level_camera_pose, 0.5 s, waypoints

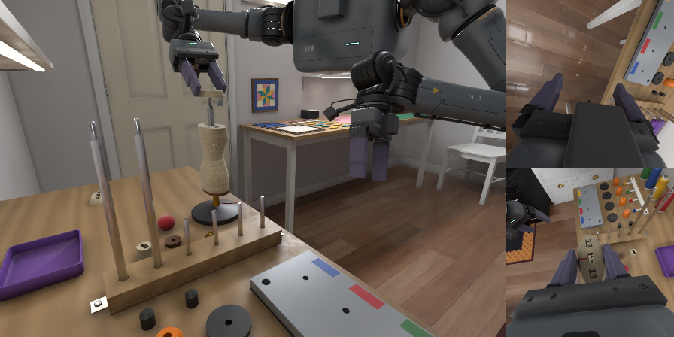R -91 5 568, 41 67 -62, -83 0 -55, 47. L 233 175 498, -8 93 -35, -71 -30 -63, 94. Base. Camera 297, 0 31 95, 100 2 0
R477501392541567438417500445047 L558544374492593465429470437094 B500500500

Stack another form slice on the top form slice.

R477510392541567438417500445043
